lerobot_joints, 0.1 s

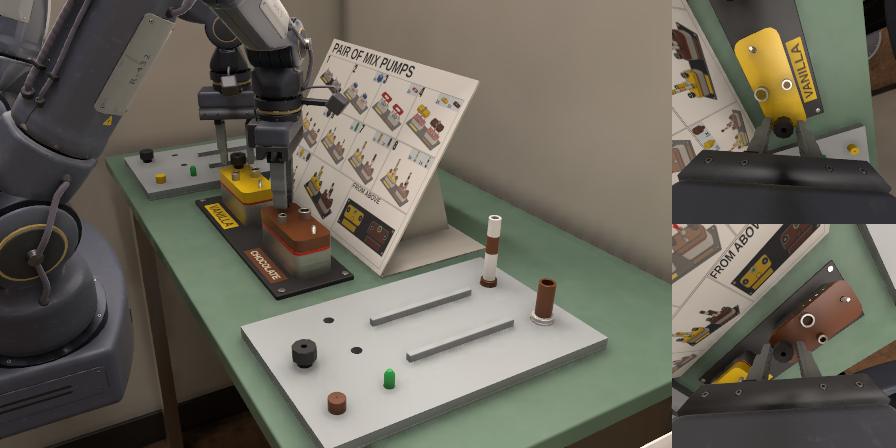R joints -12 35 20 102 -33 61 -94, 424 -51 73, 0 0 -100, -58 -81 0, 35. L joints -30 26 -20 108 -14 53 84, 424 150 74, 0 0 -100, -90 43 0, 35. Torso joints 491. Base. Camera 83 -877 439, 42 80 -42, 88 -47 -1
{"right_j1.pos": -12.1, "right_j2.pos": 34.7, "right_j3.pos": 19.9, "right_j4.pos": 101.7, "right_j5.pos": -33.3, "right_j6.pos": 60.6, "right_j7.pos": -94.0, "right_grip.pos": 32, "left_j1.pos": -29.9, "left_j2.pos": 26.0, "left_j3.pos": -20.2, "left_j4.pos": 107.5, "left_j5.pos": -13.6, "left_j6.pos": 52.6, "left_j7.pos": 84.3, "left_grip.pos": 32, "t1.pos": 491.1, "forward.pos": 0.0, "left.pos": 0.0, "turn_left.pos": 0.0}

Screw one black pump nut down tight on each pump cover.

{"right_j1.pos": -8.2, "right_j2.pos": 35.7, "right_j3.pos": 25.4, "right_j4.pos": 101.7, "right_j5.pos": -36.6, "right_j6.pos": 62.3, "right_j7.pos": -116.6, "right_grip.pos": 32, "left_j1.pos": -34.3, "left_j2.pos": 26.9, "left_j3.pos": -26.0, "left_j4.pos": 107.5, "left_j5.pos": -10.3, "left_j6.pos": 52.0, "left_j7.pos": 106.3, "left_grip.pos": 32, "t1.pos": 491.1, "forward.pos": -0.1, "left.pos": 0.0, "turn_left.pos": 0.0}
